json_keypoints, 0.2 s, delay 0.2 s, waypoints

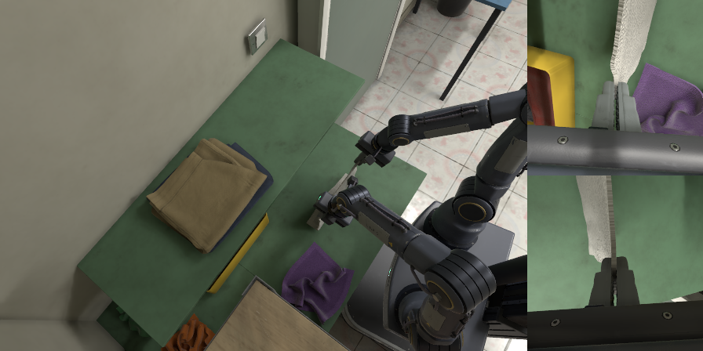R 416 -205 995, 34 13 -93, 93 -17 32, 3. L 449 24 996, 32 4 -95, -94 11 -31, 2. Base. Camera 374 346 2070, 26 -31 -91, -88 -47 -10
{"right": {"points": [375.5, -221.3, 1106.8, 405.4, -203.2, 991.4, 426.8, -207.1, 998.6]}, "left": {"points": [411.1, 19.2, 1110.2, 438.7, 24.9, 993.0, 459.7, 22.5, 999.9]}, "base": [0.0, 0.0, 0.000]}

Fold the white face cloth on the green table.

{"right": {"points": [360.9, -218.7, 1093.0, 394.0, -201.4, 978.5, 412.6, -204.7, 985.2]}, "left": {"points": [395.1, 21.6, 1095.8, 426.4, 26.9, 979.6, 445.2, 24.7, 986.3]}, "base": [-0.4, -0.3, 0.000]}
